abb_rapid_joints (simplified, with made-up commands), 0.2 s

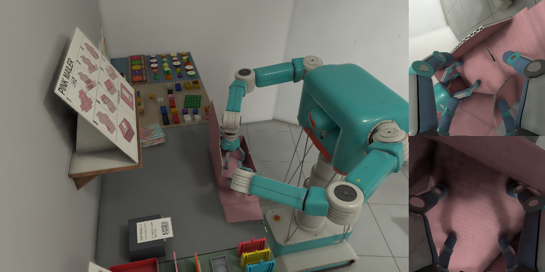R joints 83 26 -74 77 83 -86 -87, 500 -48 795, 0 0 -100, -90 43 0, 100, tips 0 -57 123, 58 0 123, 0 57 123, -55 0 124. L joints 77 51 -72 77 133 -74 -56, 492 136 864, -30 -65 -70, -16 76 -63, 88, tips 0 52 123, 49 0 124, 0 -49 123, -57 0 124. Torso joints 342. Base. Camera 809 864 1721, -16 -75 -64, -98 21 0
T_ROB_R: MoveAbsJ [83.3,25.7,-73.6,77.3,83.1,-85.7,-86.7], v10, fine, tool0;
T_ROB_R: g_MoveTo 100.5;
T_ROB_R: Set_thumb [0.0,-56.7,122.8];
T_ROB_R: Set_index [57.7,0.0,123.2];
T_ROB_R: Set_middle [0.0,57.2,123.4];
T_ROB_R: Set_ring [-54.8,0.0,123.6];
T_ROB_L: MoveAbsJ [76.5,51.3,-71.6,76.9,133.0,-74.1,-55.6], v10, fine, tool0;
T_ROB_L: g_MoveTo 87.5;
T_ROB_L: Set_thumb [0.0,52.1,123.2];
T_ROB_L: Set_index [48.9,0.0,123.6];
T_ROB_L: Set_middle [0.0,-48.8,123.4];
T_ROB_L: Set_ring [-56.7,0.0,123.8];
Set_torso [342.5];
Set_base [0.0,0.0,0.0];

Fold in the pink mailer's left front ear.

T_ROB_R: MoveAbsJ [82.0,25.4,-74.6,76.9,82.0,-84.3,-86.9], v50, fine, tool0;
T_ROB_R: g_MoveTo 98.6;
T_ROB_R: Set_thumb [0.0,-56.7,122.7];
T_ROB_R: Set_index [56.7,0.0,124.8];
T_ROB_R: Set_middle [0.0,55.2,123.4];
T_ROB_R: Set_ring [-60.0,0.0,124.2];
T_ROB_L: MoveAbsJ [74.8,55.7,-71.2,87.8,128.0,-66.2,-54.3], v300, fine, tool0;
T_ROB_L: g_MoveTo 100.1;
T_ROB_L: Set_thumb [0.0,56.4,123.0];
T_ROB_L: Set_index [57.1,0.0,122.6];
T_ROB_L: Set_middle [0.0,-57.0,122.4];
T_ROB_L: Set_ring [-56.4,0.0,123.1];
Set_torso [341.5];
Set_base [0.1,0.0,0.0];
